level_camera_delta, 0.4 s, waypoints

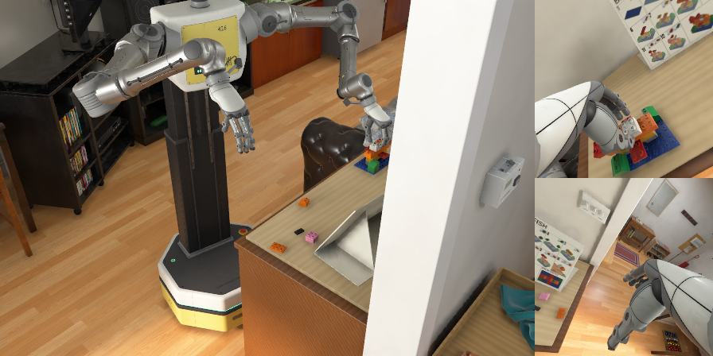R -92 731 1257, 0 100 0, 53 0 -85, 104, tips 9 -10 133, 25 112 135, 7 113 135, -11 113 131. L 408 1071 1791, 0 100 -1, -71 1 70, 38, tips 14 -23 134, 26 -76 135, 6 -77 135, -11 -45 64. Base. Camera 1187, -1 57 82, 100 2 0

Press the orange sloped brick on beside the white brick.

R500501499 L468455471500516500509t499504500i500494500m500495500r500502507 B500500500
